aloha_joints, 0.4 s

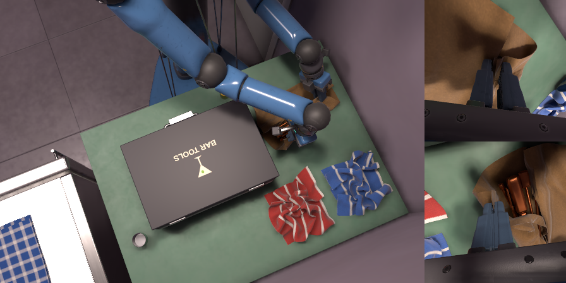R joints -42 36 63 -2 -104 -49, 488 145 93, -3 -9 -100, -100 -1 4, 2. L joints 14 -24 119 -6 -66 -77, 380 316 22, 45 22 -87, 78 38 50, 13. Torso joints 687. Base. Camera 674 -210 1339, -21 8 -97, 37 93 0
[0.251, -0.419, 2.079, -0.109, -1.145, -1.350, 0.14, -0.742, 0.631, 1.103, -0.043, -1.818, -0.853, 0.02, 0.687, 0.000, 0.000, 0.000]

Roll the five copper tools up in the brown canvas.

[0.244, -0.436, 2.078, -0.114, -1.130, -1.339, 0.00, -0.742, 0.632, 1.102, -0.043, -1.818, -0.853, 0.00, 0.687, 0.000, 0.000, 0.000]
